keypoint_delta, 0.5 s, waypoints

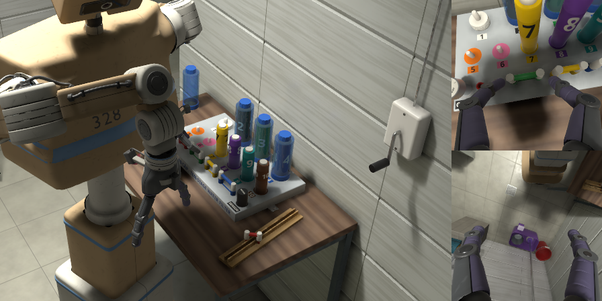R -91 905 942, 0 100 0, 61 0 80, 126, tips 0 -74 146, 0 74 147. L -64 1299 1721, 55 79 29, 44 2 -90, 67, tips 0 42 146, 0 -42 147. Base. Camera 1410, 2 61 79, 100 -4 0

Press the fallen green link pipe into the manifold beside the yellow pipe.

R501500500 L513490530453521457513523439t500491500i500509500
